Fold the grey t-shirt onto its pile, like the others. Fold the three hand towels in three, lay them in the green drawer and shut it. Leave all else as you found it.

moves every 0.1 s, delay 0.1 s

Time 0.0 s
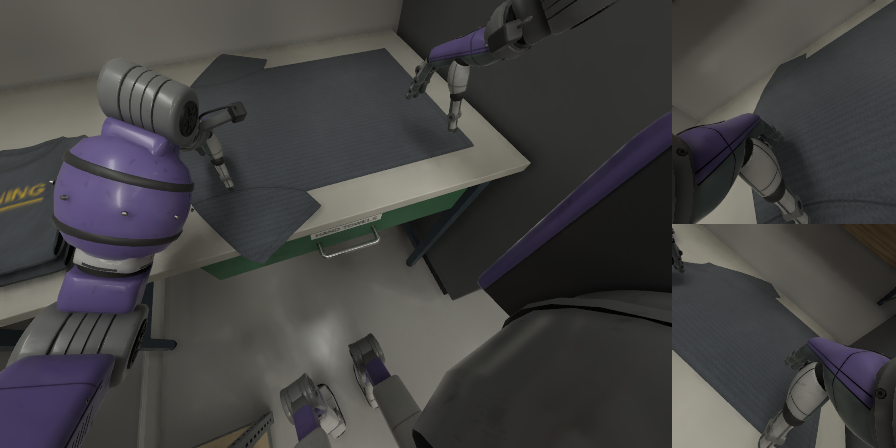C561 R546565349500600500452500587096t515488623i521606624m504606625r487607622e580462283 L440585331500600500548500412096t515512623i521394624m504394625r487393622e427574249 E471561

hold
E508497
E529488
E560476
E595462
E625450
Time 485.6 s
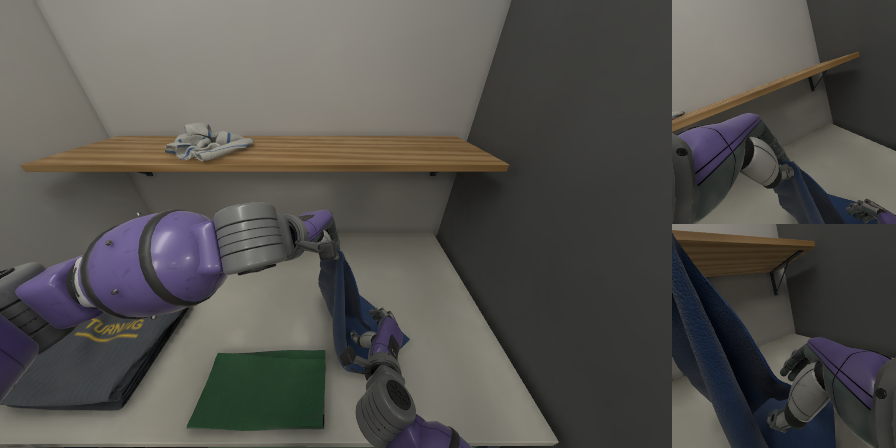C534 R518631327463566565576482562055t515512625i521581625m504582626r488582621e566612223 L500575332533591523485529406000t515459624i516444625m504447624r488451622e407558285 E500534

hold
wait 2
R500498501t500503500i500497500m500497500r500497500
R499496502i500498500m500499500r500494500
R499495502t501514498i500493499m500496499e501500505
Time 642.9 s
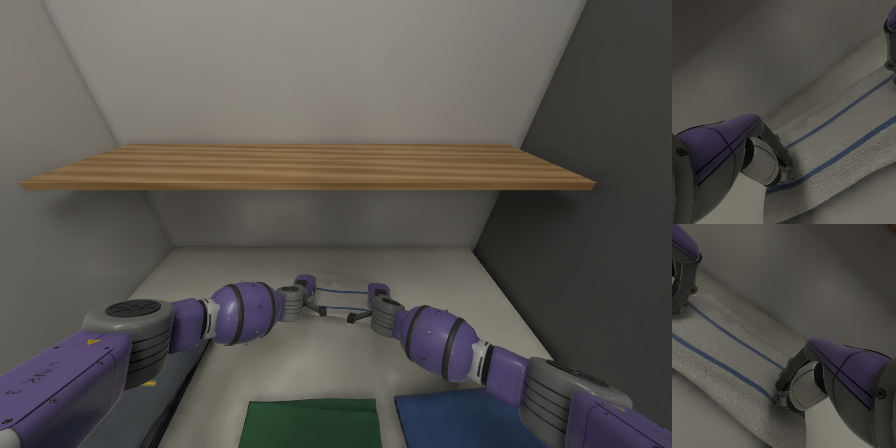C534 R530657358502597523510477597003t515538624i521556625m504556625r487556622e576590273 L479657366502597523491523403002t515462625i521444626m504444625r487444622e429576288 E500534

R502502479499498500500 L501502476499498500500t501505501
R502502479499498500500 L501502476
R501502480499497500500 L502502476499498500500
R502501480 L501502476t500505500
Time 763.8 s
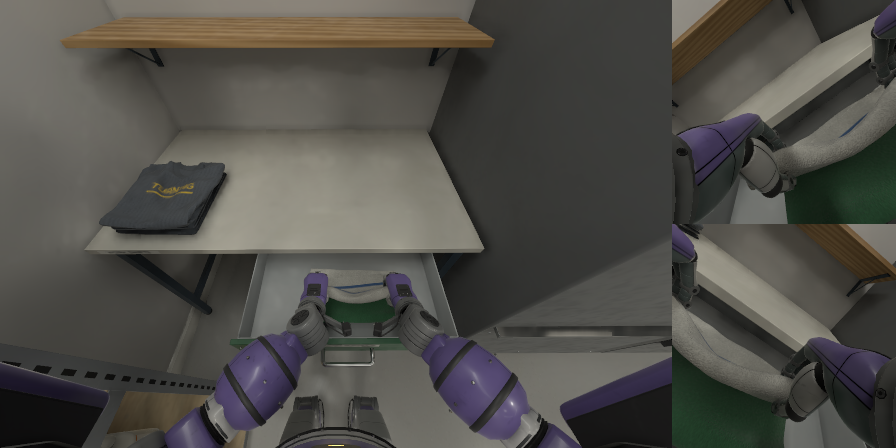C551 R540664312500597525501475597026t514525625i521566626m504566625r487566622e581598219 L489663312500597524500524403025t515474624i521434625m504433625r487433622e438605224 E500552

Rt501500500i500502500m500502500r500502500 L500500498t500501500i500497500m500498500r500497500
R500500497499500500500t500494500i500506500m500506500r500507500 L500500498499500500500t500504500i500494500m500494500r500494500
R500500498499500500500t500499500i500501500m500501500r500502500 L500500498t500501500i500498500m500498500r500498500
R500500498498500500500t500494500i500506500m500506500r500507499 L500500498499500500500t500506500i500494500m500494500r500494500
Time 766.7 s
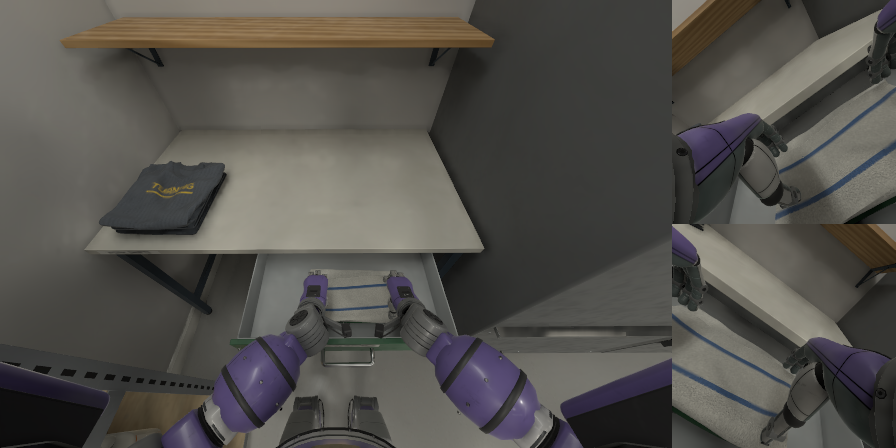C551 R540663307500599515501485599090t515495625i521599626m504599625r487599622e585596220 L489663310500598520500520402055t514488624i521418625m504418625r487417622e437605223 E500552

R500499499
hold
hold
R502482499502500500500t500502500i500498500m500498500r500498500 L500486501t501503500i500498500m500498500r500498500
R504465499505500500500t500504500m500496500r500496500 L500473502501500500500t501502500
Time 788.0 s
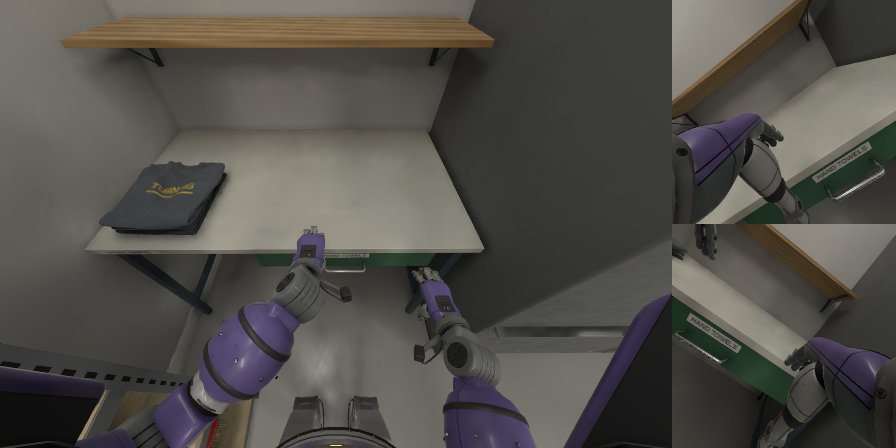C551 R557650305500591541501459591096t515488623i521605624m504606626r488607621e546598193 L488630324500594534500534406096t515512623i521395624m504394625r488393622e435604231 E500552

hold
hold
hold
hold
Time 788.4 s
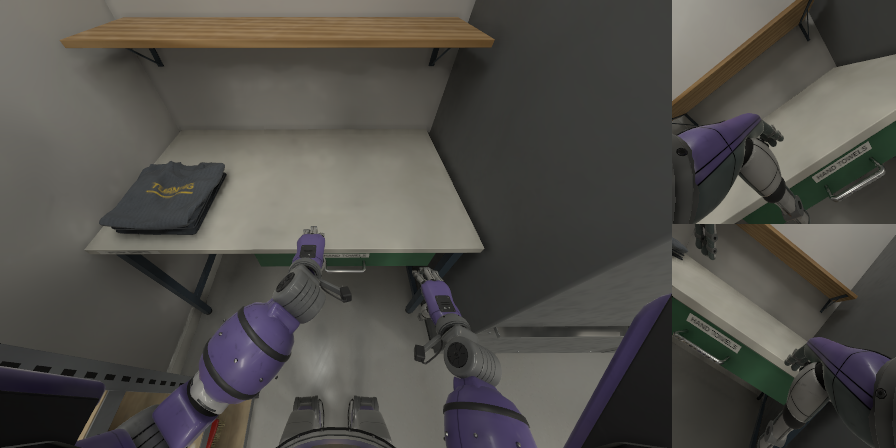C551 R557650305500591541501459591096t515488623i521605624m504606626r488607621e546598193 L488630324500594534500534406096t515512623i521395624m504394625r488393622e435604231 E500552

hold
hold
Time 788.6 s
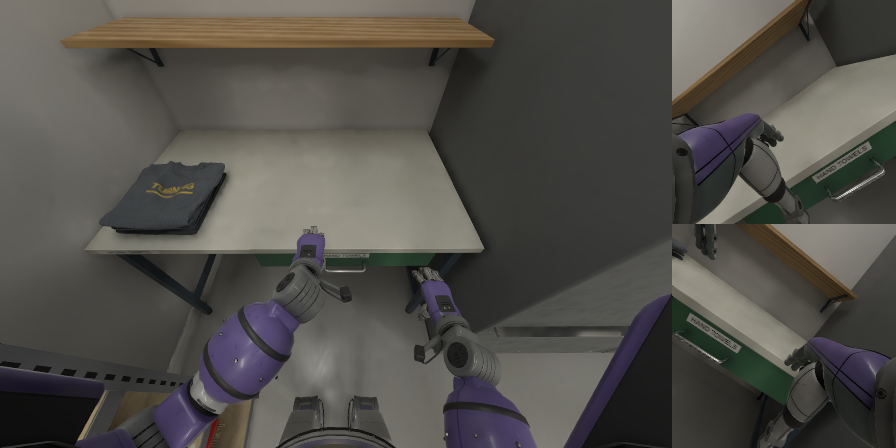C551 R557650305500591541501459591096t515488623i521605624m504606626r488607621e546598193 L488630324500594534500534406096t515512623i521395624m504394625r488393622e435604231 E500552

hold
hold
hold
hold
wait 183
done
